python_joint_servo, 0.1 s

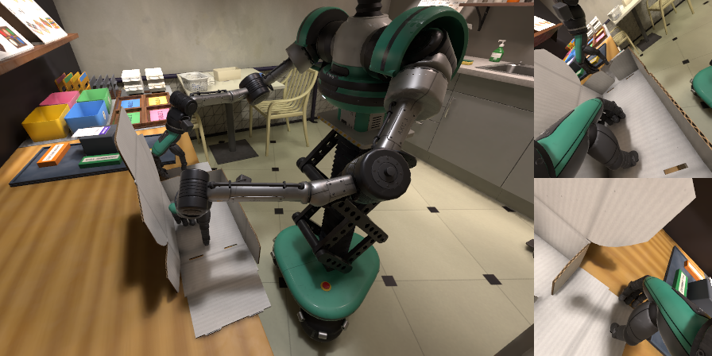R joints 55 18 -50 73 31 -76 32, 605 -85 852, -16 -3 -99, 98 11 -17, 43, tips 15 18 124, 21 74 126, 3 77 126, -13 78 122, -28 79 109. L joints 48 32 -35 67 79 -79 -68, 554 193 837, 1 0 -100, -17 99 0, 63, tips 16 -8 124, 21 -86 125, 4 -85 125, -13 -88 122, -27 -90 109. Torso joints 279. Base. Camera 543 658 1291, -27 -78 -57, -94 33 0
right.servo_j([0.963, 0.306, -0.868, 1.270, 0.539, -1.325, 0.557])
right.gripper.move(0.043)
right.move_thumb(0.015, 0.018, 0.124)
right.move_index(0.021, 0.074, 0.126)
right.move_middle(0.003, 0.077, 0.126)
right.move_ring(-0.013, 0.078, 0.122)
right.move_little(-0.028, 0.079, 0.109)
left.servo_j([0.840, 0.555, -0.610, 1.172, 1.386, -1.377, -1.191])
left.gripper.move(0.063)
left.move_thumb(0.016, -0.008, 0.124)
left.move_index(0.021, -0.086, 0.125)
left.move_middle(0.004, -0.085, 0.125)
left.move_ring(-0.013, -0.088, 0.122)
left.move_little(-0.027, -0.090, 0.109)
torso.move(0.279)
base.move(0.000, 0.000, 0.000)

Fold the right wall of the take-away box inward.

right.servo_j([0.983, 0.304, -0.858, 1.286, 0.551, -1.368, 0.555])
right.gripper.move(0.041)
right.move_thumb(0.015, 0.017, 0.124)
right.move_index(0.020, 0.073, 0.125)
right.move_middle(0.004, 0.074, 0.126)
right.move_ring(-0.013, 0.077, 0.122)
left.servo_j([0.840, 0.536, -0.618, 1.113, 1.378, -1.361, -1.227])
left.gripper.move(0.070)
left.move_thumb(0.013, -0.003, 0.124)
left.move_index(0.021, -0.087, 0.125)
left.move_middle(0.003, -0.087, 0.126)
left.move_ring(-0.013, -0.088, 0.121)
left.move_little(-0.027, -0.091, 0.109)
